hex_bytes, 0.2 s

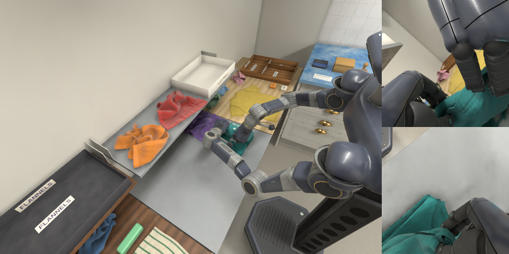R 231 851 736, 0 79 62, -51 53 -68, 4, tips 15 39 124, 21 57 125, 4 58 125, -13 53 122, -28 55 109. L 142 851 806, 18 83 52, -51 53 -68, 2, tips 15 -42 123, 21 -59 125, 4 -58 125, -12 -53 122, -27 -55 109. Base. Camera 978, -6 71 70, 100 8 0

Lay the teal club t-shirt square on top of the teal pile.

8178A78307EC8137FFFFF80080080080080080080080080080080080080080080080C8A98337E98107F7FFF800800800800800800800800800800800800800800800800800800
